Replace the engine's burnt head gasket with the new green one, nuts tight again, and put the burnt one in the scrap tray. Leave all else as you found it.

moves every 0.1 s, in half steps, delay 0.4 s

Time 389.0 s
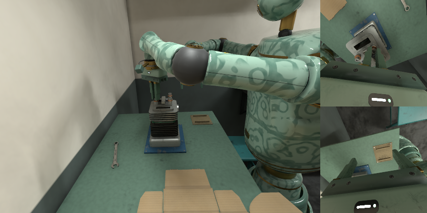C522 R543574490500600500600500495104e599519535 L492562417500600500449500586012e519517351

L502500498500618500500
L502500498500618500500
L502500496500616500500
L502500496500616500500
L502500496500616500500
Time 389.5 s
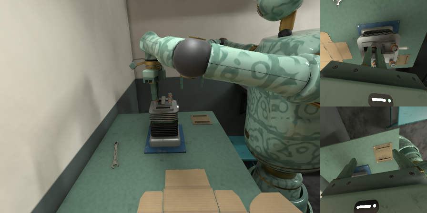C522 R543574490500600500600500495104e599519535 L492562417499600500546500589012e520514351

L502500496500616500500
L500500496500616500500
L500500496500616500500
L500500496500616500500e500500502
L500500496500616502500
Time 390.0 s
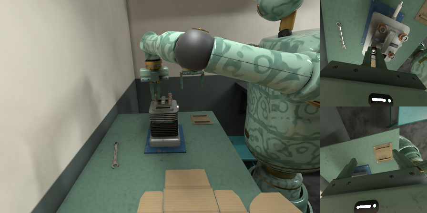C522 R543574490500600500600500495104e599519535 L493562418500600501599500487012e521509351

L500500496500616502500
L500500496500616500500
L500500498500616500500
L500500498500608500510
L500500498500568500509
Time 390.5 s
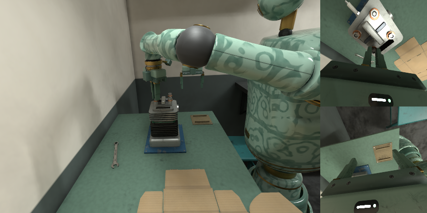C522 R543574490500600500600500495104e599519535 L493562417500600500531500405012e521507351

hold
hold
hold
L500498500
hold
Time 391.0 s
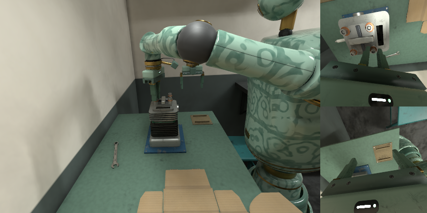C522 R543574490500600500600500495104e599519535 L493563417500600500458500409021e522506351

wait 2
L502500498500456500500
L502500498500410500500
L500498500500394500500
L500498500500394500500
L502500500500394500500
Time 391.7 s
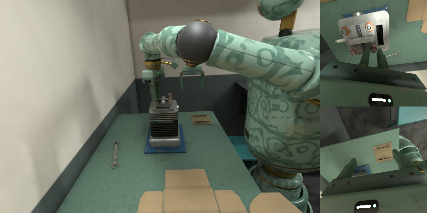C522 R543574490500600500600500495104e599519535 L493562417500600500459500409021e522506351

L502500500500394500500
L500498498498394500500e496514500
L500498498498392500500
L500500500500392500500
L502498500500394500500
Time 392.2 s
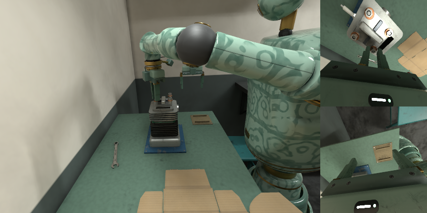C522 R543574490500600500600500495104e599519535 L493563417500600501559500419021e521508351

L502498500500394500500
L500500498500394500500
L500500498500394500500
L500498500498394500500
L502498500498394500500
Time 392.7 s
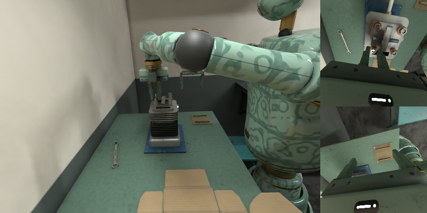C522 R543574490500600500600500495104e599519535 L493562417500600500600500498021e521510351

L502500500500400502500
L502500498500438500500
L500498498500480500500
hold
hold
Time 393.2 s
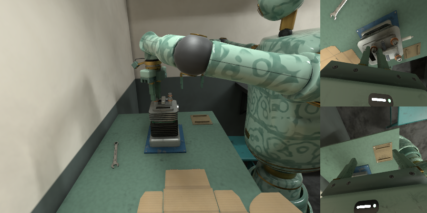C522 R543574490500600500600500495104e599519535 L493562417500600500546500589021e520513350

L502500500500500500479
hold
hold
hold
hold
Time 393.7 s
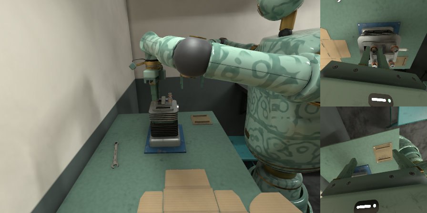C522 R543574490500600500600500495104e599519535 L493562417500600500529500596021e520513350

hold
L500498498500548500500e500500498
L500500498500598500500
L500500498500614500500
L500500498500614500500
L500500498500614500500
L500500498502614500500
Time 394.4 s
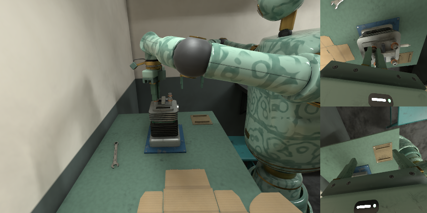C522 R543574490500600500600500495104e599519535 L493563417500600500561500579012e520513350

L500500498502614500500
L500500498500612500500
L502500498500614500500
L502500498500614500500
L502500498500614500500
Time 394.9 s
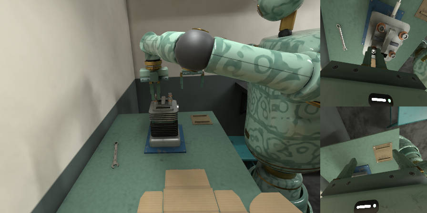C522 R543574490500600500600500495104e599519535 L493563417500600500598500482012e521509350

L502500498500614500500
L502500498502614500500
L502500498502606500500
L502500498500566500500
L502500498498524500500
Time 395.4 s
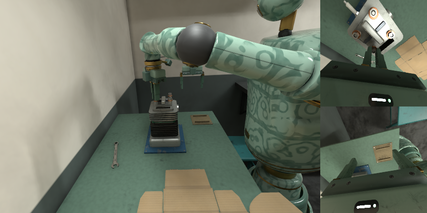C522 R543574490500600500600500495104e599519535 L493563417500600500529500404012e522506351

hold
hold
L500500498500502500510
L500500498500502500508
L502498498
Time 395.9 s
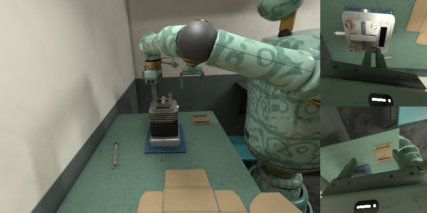C522 R543574490500600500600500495104e599519535 L493563417501600500480500402013e522506351

hold
hold
L500492500
L500484500
L502474500
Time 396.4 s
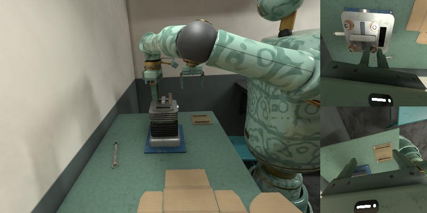C522 R543574490500600500600500495104e599519535 L493563417501600500479500402021e522506351

L502466498500498500503
L503466486500490500500
L509474469500482500505e500492464
L516492445500466500500
L520508424500450500506
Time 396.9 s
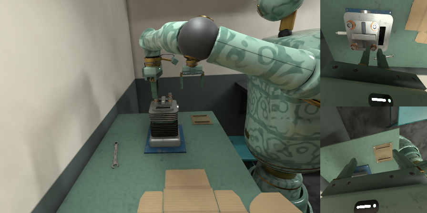C522 R543574490500600500600500495104e599519535 L493558417501600500479500402024e523503352

L525516412500442500500
L528520406498438500508
L528522404498436498500
L528524402500436498508
L528526402500436500500
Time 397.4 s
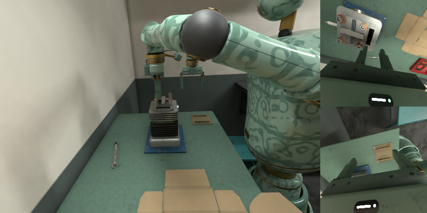C522 R543574490500600500600500495104e599519535 L497556401500600501516501401035e523503333

L528524404498436500507
L528524404498436498500
L528526404498434498500
L528526402498434498500
L528524404498438500500
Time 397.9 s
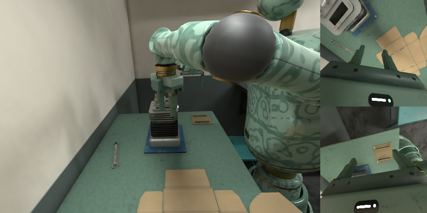C522 R543574490500600500600500495104e599519535 L505563375499600501570501428058e530508306

L525524414500444500500
L521524430500452500503
L515520453498468498500
L506514477498484498500
L503508490498494500500
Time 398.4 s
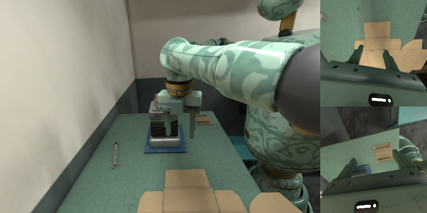C522 R543574490500600500600500495104e599519535 L513570349499600501598501480058e545517284

hold
L500500500500500500500
hold
hold
hold
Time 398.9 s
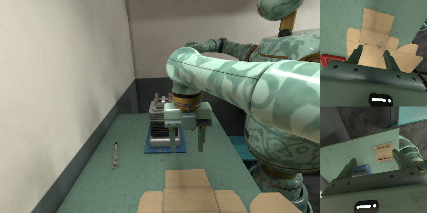C522 R543574490500600500600500495104e599519535 L515573343500600500600500496061e550520279

hold
hold
hold
hold
hold
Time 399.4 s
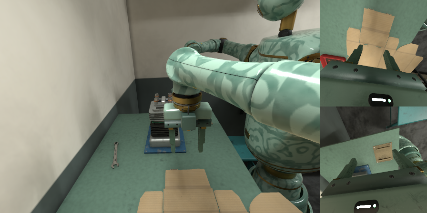C522 R543574490500600500600500495104e599519535 L515573343500600500600500496061e550520279

hold
hold
hold
hold
hold
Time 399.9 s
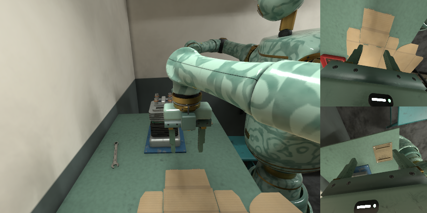C522 R543574490500600500600500495104e599519535 L515573343500600500600500496061e550520279

done
